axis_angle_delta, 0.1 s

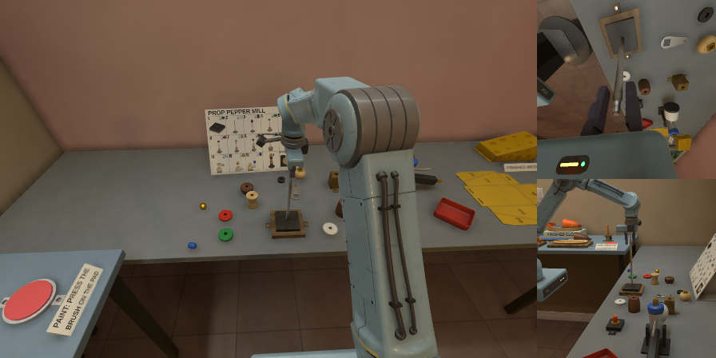R 612 84 269, 1 -1 -100, 100 0 1, 24. Camera 24 181 739, 75 -3 -66, -5 -100 0

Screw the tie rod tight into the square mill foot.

position: -0.2 0.5 0.0; rotation: 0.00 0.00 1.00 29.0
